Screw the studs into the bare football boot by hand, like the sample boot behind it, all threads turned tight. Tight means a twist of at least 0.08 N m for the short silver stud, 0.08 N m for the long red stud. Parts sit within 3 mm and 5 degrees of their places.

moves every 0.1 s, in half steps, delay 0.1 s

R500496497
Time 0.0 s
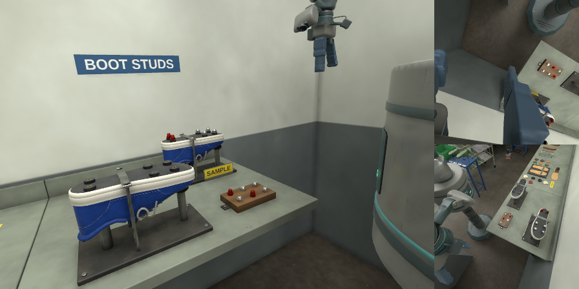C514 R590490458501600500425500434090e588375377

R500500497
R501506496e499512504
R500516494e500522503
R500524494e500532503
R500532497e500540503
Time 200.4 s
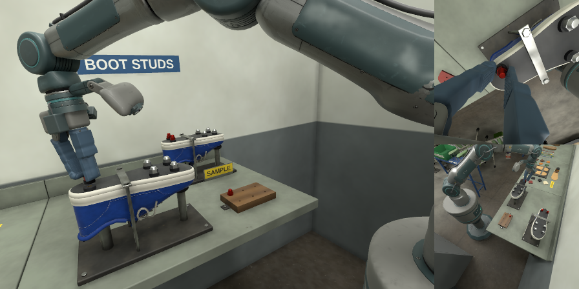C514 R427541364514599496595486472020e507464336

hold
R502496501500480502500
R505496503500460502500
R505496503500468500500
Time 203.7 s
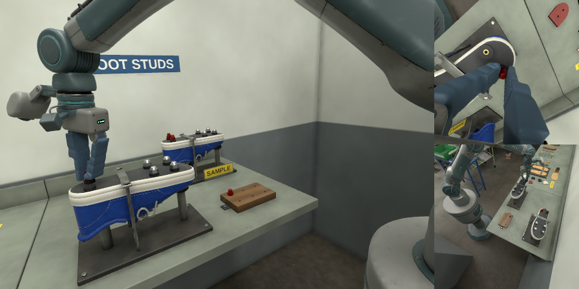C514 R422542366488599506411487544013e517451333

R506498501502580499500
R504498498503560500500
R504498498500544500500
R502498497500526500500
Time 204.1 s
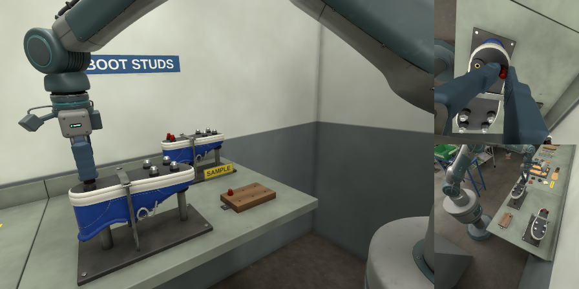C514 R423542367494599513451486586013e515453332

hold
hold
hold
R502500496500500500510
hold
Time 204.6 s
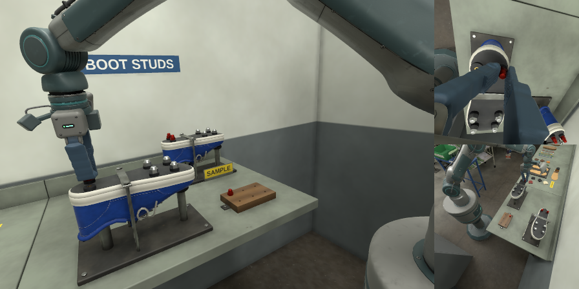C514 R424541367495599514461486591013e514453332

hold
R502502495498500499500
hold
hold
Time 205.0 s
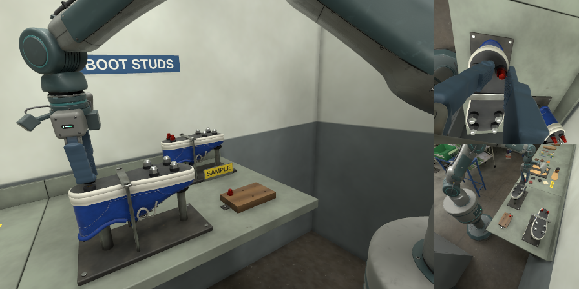C514 R423542367495599514462485591023e514453332

R504490495
R504472495
R513452501500484500500
R528438510500460500500
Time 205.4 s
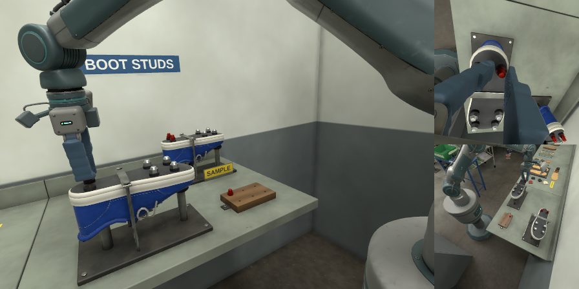C514 R423539367495599513461486591023e515453331

R549438528500432500500
R569444544497408501500
R587450552497392500500
R598458555500388500500
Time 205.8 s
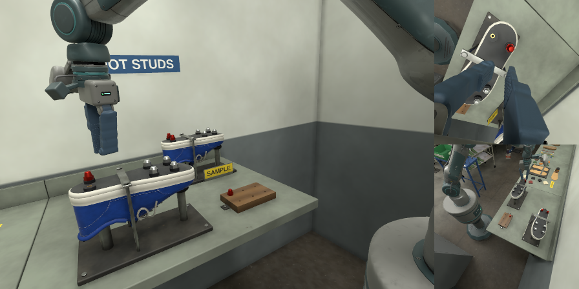C514 R434528373490599509421487560023e525444333

R605470555500388500500
R609480557500388500500
R612490559498386498500
R614500559498386498500
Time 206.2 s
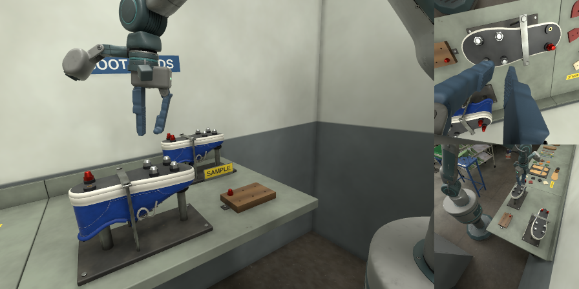C514 R455522384486599499402486485023e541435337

R614514560499386498500
R614528558501388498500
R609542556501388498500
R606556553499388498500
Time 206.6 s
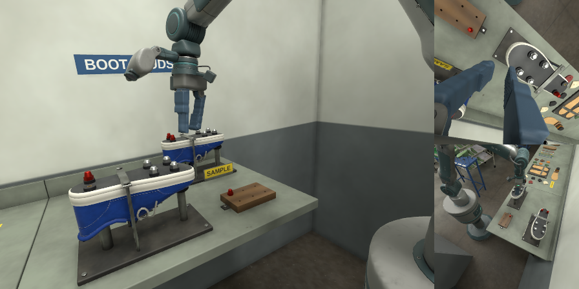C514 R478526396492599490443487419023e549433342

R597574550498386496500
R587592545501386498500
R569604536502386498500
R555610528502388498500
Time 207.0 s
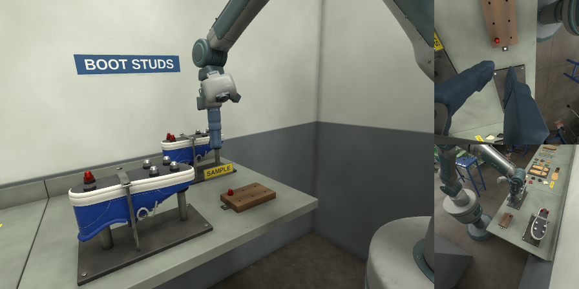C514 R496542406502599486519486403023e551435350

R539606523501390496500
R528594516502396497500
R515576510501416498500
R508560504503450500500
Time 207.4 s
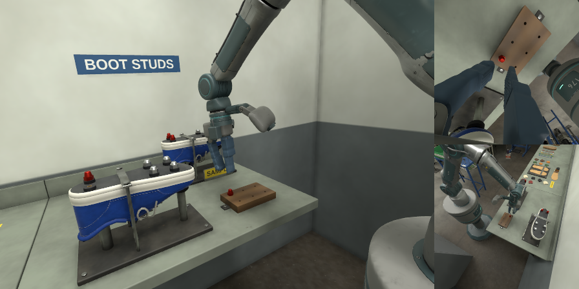C514 R504563411512599491580485442023e546442358

R503540501503480501500
R502516499502494499500
R501502497
hold
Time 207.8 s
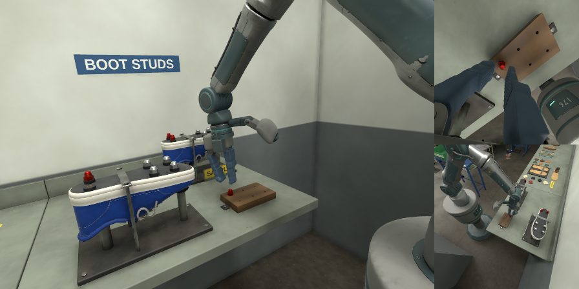C514 R504570411513599494588486455023e543445361

hold
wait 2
R499498498
R497498499
hold
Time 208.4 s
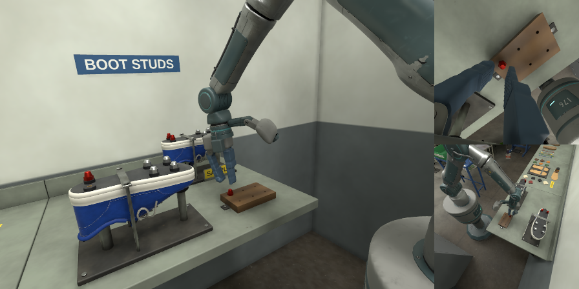C514 R504570411513599494588486455023e543445360

hold
hold
R509522496
R514546493500498500500
R510550493
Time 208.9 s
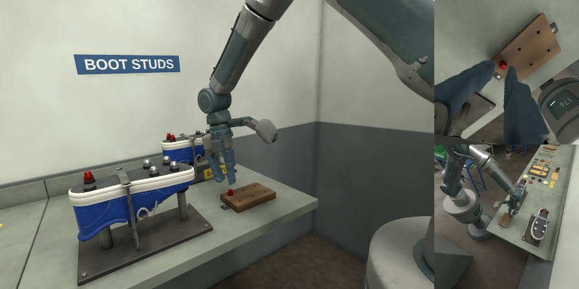C514 R504572411513599494588486455023e542446361

R501534497
R499520498
R500514500
R502508499
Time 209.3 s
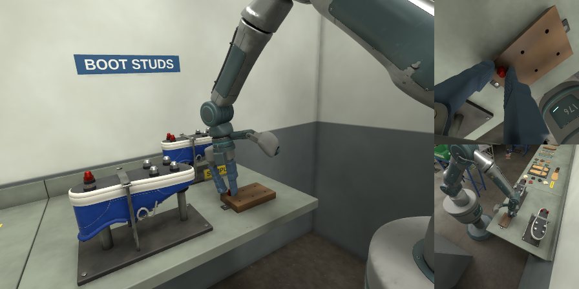C514 R505580411513599494588485456023e540449364

hold
hold
R502502499500500500487
hold
hold
